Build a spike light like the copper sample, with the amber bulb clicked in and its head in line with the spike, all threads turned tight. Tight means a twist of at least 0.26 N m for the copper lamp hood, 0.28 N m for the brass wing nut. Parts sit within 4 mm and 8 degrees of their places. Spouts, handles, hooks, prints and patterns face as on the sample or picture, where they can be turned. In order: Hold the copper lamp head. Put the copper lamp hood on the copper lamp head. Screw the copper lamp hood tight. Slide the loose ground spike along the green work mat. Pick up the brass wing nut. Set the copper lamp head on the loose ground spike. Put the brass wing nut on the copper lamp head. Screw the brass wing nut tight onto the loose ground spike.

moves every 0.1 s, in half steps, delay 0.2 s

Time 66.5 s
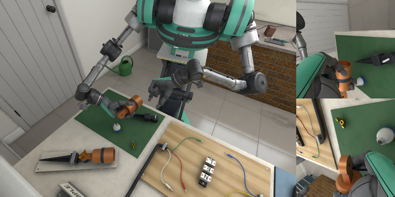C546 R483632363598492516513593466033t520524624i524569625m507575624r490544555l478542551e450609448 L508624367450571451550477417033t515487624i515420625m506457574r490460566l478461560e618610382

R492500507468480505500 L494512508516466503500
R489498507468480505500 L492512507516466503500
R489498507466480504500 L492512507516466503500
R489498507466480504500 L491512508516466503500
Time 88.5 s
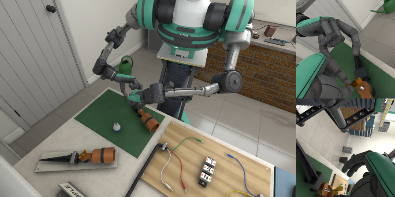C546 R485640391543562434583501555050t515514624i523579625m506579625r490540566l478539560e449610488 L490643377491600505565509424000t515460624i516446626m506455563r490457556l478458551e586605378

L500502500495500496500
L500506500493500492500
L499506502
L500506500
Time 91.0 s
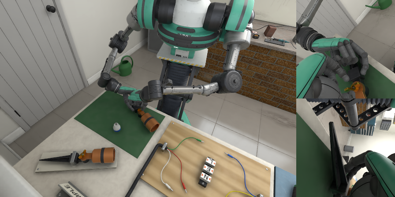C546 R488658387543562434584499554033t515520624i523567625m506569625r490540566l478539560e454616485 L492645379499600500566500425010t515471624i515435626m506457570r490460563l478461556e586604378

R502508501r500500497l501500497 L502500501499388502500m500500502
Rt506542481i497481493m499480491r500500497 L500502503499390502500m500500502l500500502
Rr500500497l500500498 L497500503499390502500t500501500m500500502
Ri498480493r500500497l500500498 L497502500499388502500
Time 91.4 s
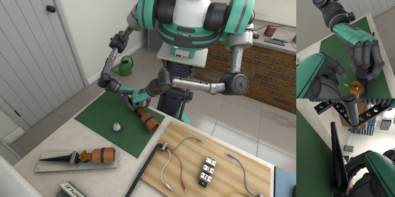C546 R487658387543561434584500554028t514524624i524566625m506566625r490540563l479539557e454616485 L493644379501600500599499487020t515478624i515428626m506456572r490460566l479461558e598611381

L497502500497388500500
Rr500501497l500501498 L500502500497388500500
L500504500497388500500
L499504502498388499500e413498537
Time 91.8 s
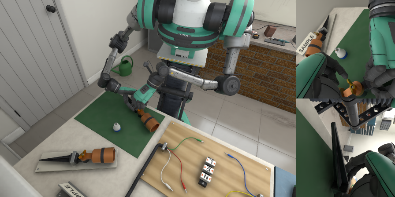C546 R487658387543561434584500554028t514524624i524566625m506567625r490540560l479539554e454616485 L492644379500600501577499563021t515479624i515428626m506457574r490460566l478461559e594619391

Rr500501499l500501498 L499506502500392497500t500497500i500504500e412470503
L500512500497416497500t500495500i500506500e435462485
L501516498497454497500i500506499e465468477
Rt507542481r499501499l500501500 L501514496500520497500t500496500i500507499e517468441
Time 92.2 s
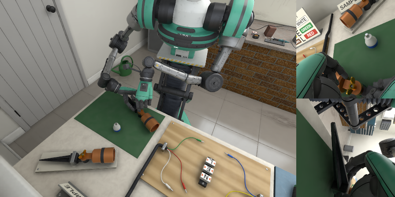C546 R487658387543561433584500554028t514524624i524566625m506567625r490541558l478541552e454616484 L492645379499600501507499600020t515478624i515429626m506457574r490460566l478461559e578619399

L501508496501576498500t500496500i500505500e564470421
L503502497503604497500t500496500e588472427
L502500501504612498500t500496500i500504500
L500498500503614500500t499499500i500505500
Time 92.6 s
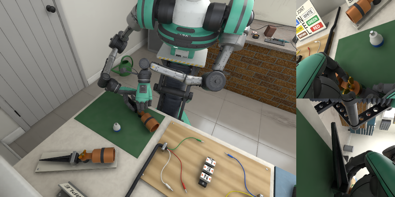C546 R487658387543561433584499554028t514524624i524566625m506567625r490542557l478542551e454616484 L492648379500600499513501599011t515472624i516437625m506457574r490460566l478461559e580612388

L500500500502614501500t499497499i500504499
L500498500502612501500t500492498i502510497m500500498r500500498l501500499
L500496500503612500500t500487496i502514495m500500497r500500497l501500497
L498496499503608500500t500489497m500500497r500500497
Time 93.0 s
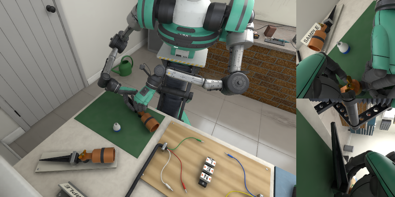C546 R487658387543561433584500554028t514524624i524566625m506567625r490542556l478542551e454616485 L493648379501600500582499558007t516470624i515439626m506457574r490460566l478461559e597606377

L498496499502604501500i502513496m500500497r500500497l501500497
L498494499503602503500m500500497r500500497
L498494499503602503500m500500497r500500497l500500498
Rt509542481m499479491r500501499 L498496499502606501500m500500497r500500497l500500498
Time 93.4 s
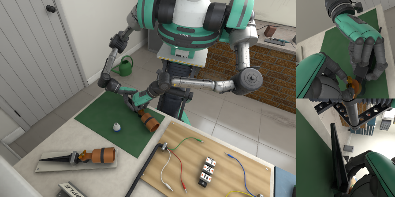C546 R487658387543561434584500554028t514524624i524566625m506567625r490542556l478542551e454616485 L493649379502600499599498483002t516465623i516441625m507456570r490460563l479461556e599596370

L498496499502610501500m500500497l500499498e412476506
L498494499502612501500t499493498m500500497r500499497l500499498
L499494502502612501500i502512496e387458524
L499488502502594501500t500497499i501506498r500500499e400452527
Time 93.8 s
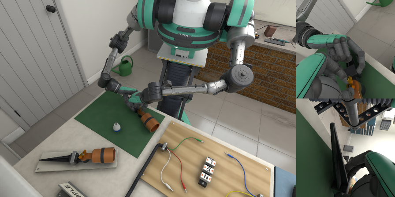C546 R487658387543561433584500554028t515524624i524566625m507567625r490543556l478542551e454616484 L493649379501600499559499420001t516465623i516441626m507456567r490460559l479461553e586592370

L500478500500564500500t500501500i500499500m500500502r500501502l500501501e432462520
L501480498501508498500i500496501m500500502e491486498
L501490498501442498500t499504501i499495501r500500501e560510471
L500496497500402500500t499508501i499492500m500500502r500500502l500500502
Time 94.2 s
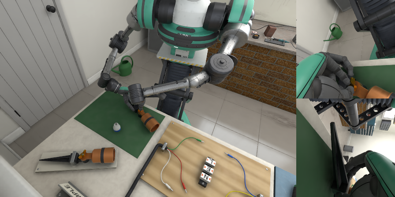C546 R487658387543561433584500554028t515524624i524566625m507567625r490543556l478542551e454616484 L492647379499600500497500400000t517463623i516443625m507456565r490460558l479460552e567584375

L501496498499390502500t499513501i499488500m500499503l500500503
L500496500499390502500m499499504r500500502l501501503
L497494500500394503500i500494500r500500502l501501502e589498479
L499496502502400504500m500500502r500500502l501500502
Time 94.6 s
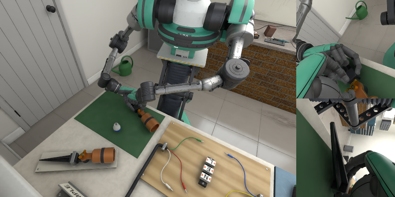C546 R487658387543561434584500554028t515524624i524566625m507566625r490543556l478542551e454616484 L493645379501600499552499414012t516472624i515434626m507456568r490461561l478461555e583587369

L499498502500406503500m500500502r500500502e552502496
L499498502500410503500r500500502
L499500502502408501500l500500501
L499502502500406500500m500501501r500500502l500500501
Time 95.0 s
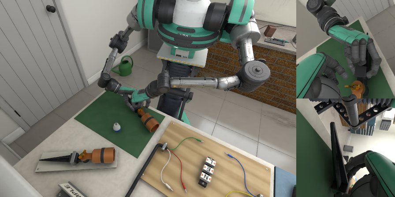C546 R487658387543561433584500554028t515524624i524566625m507566625r490543556l478542551e454616484 L493644379501600499596499472022t515478624i515428626m506455572r491461563l479461558e598587366

L499500502499400502500l500500501
L498500499499392502500m500501501r499499501
L498502499497388500500m500500501
L499504502498388499500m500500501
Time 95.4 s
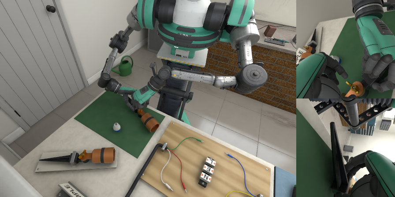C546 R487658387543561433584500554028t515524624i524566625m507566625r490543556l478542551e454616484 L493644379500600501592500540022t515479624i515428626m506456573r491461566l479461559e599593369

L499504502498390499500e411534546
Rt509542481 L502506501498390499500i500501500
L502512501498406499500t500495500i500506500e419506540
L500518503500434497500e442496527
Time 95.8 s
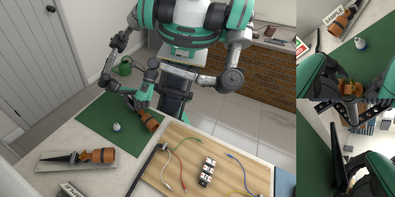C546 R487658387543561433584500554028t515524624i524566625m507566625r490543556l478542551e454616484 L492645379499600501534500594022t515479624i515428626m506456574r490460566l479461559e584602377

L500518500500492497500t500495500i500506500e489494501
L500512500500558497500t500496500i500506500e544488468
L501504498501598498500t500496500i500506500e577476447
L501500498501610498500t499496500i500506500
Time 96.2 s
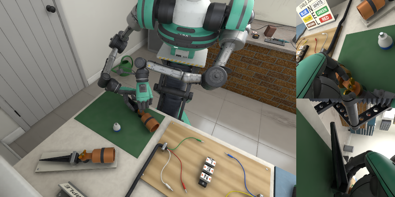C546 R487658387543561433584500554028t515524624i524566625m507567625r490543556l478542551e454616484 L492648379499600500491500600014t515474624i515433626m506456574r490460566l479461559e573603383

L500500500501612498500t499499500i500506500e586462451
L500500500501612498500t499496499i501506498
L500500500503610500500t500490498i502511497m500500497r500500498l500499498e565450465
L500500500503608500500t500486496i502513495r500500497l501500497
